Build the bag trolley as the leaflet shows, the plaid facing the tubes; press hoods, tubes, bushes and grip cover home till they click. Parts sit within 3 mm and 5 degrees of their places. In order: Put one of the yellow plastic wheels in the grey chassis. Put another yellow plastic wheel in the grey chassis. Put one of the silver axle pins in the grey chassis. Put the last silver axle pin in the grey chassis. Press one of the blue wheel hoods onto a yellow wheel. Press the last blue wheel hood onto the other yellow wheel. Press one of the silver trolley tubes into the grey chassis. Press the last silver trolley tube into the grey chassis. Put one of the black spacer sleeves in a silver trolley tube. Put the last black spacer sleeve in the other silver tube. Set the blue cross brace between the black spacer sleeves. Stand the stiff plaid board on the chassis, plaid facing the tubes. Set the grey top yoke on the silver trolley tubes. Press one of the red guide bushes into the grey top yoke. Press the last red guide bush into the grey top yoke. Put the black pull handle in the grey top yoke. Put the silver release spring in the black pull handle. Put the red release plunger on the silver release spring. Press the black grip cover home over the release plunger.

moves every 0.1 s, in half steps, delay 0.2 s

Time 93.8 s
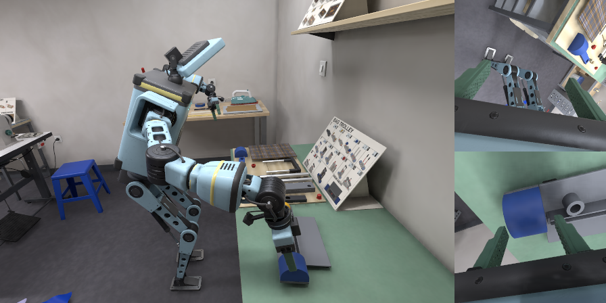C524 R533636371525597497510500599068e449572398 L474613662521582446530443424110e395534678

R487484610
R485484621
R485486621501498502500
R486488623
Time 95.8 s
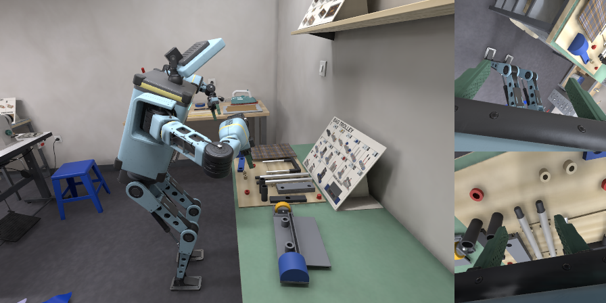C524 R518629501526597499504500600068e485584425 L474613662521582447530443424110e395534678

R484510624502498499500e546522617
R484512624e536516617
R484514624500498500500e535490618
R484514624e526484619
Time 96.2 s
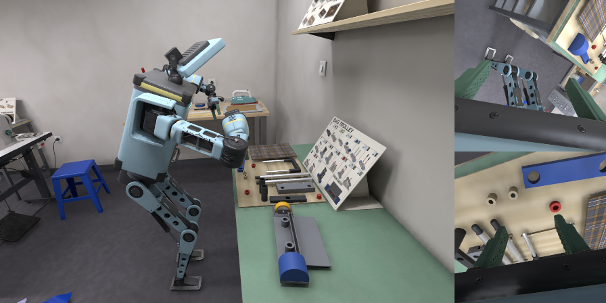C524 R515631528526597499502500600068e498589450 L474613662521582447530443424110e395534678

R483516622502498499500e510498617
R485518621503496501500e498506615
R484518617e488506612
R486516601e484504598
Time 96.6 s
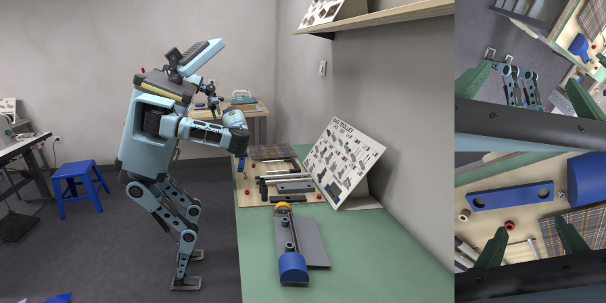C524 R512634556526597499501501600068e504588477 L474613662521582446530443424110e395534678

R488514586502498499500e481502581
R494512558e485500555
R496506535
R501504516
